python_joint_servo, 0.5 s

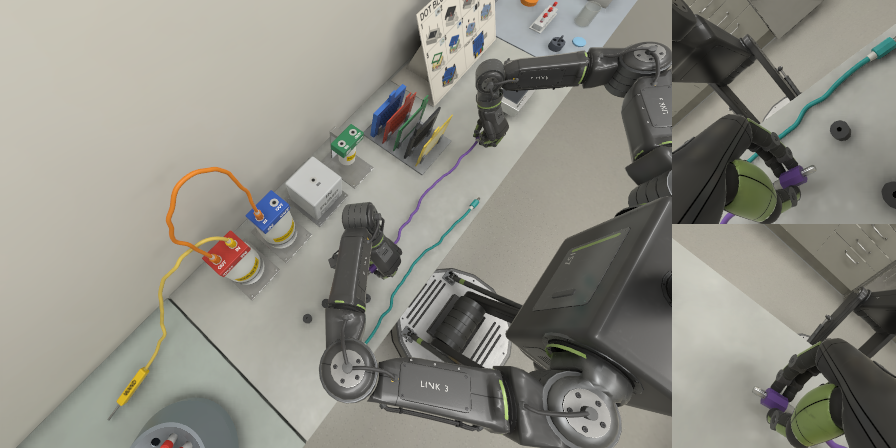R joints 89 61 -105 91 -78 98 30, 400 -380 859, 18 -1 -98, -98 0 -18, 13, tips 15 33 124, 24 61 125, 6 61 125, -10 40 58, -21 40 53. L joints 83 36 -96 94 -71 95 59, 398 164 864, 14 0 -99, 99 3 14, 13, tips 14 -32 124, 24 -60 126, 6 -61 125, -10 -41 57, -21 -40 52. Torso joints 400. Base. Camera 356 352 1670, 24 -25 -94, -76 -65 -2
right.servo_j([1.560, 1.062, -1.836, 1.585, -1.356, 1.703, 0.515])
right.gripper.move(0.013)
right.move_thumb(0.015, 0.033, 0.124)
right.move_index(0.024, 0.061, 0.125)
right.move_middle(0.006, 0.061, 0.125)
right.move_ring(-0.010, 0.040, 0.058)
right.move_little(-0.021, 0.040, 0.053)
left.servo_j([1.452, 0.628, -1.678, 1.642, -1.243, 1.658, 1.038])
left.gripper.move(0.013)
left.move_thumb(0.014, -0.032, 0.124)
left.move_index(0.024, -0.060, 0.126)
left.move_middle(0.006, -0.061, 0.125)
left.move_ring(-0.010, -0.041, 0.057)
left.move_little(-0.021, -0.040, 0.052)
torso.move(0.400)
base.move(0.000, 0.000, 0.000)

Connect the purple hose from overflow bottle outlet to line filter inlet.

right.servo_j([1.621, 1.251, -1.665, 1.786, -1.163, 1.551, 0.512])
right.gripper.move(0.000)
right.move_thumb(0.018, 0.059, 0.113)
right.move_index(0.022, 0.048, 0.120)
right.move_middle(0.005, 0.048, 0.119)
right.move_ring(-0.011, 0.042, 0.056)
right.move_little(-0.021, 0.041, 0.052)
left.servo_j([1.525, 1.016, -1.476, 1.902, -1.168, 1.519, 0.891])
left.gripper.move(0.000)
left.move_thumb(0.018, -0.051, 0.117)
left.move_index(0.022, -0.048, 0.122)
left.move_middle(0.006, -0.052, 0.121)
left.move_ring(-0.011, -0.042, 0.056)
left.move_little(-0.022, -0.042, 0.050)
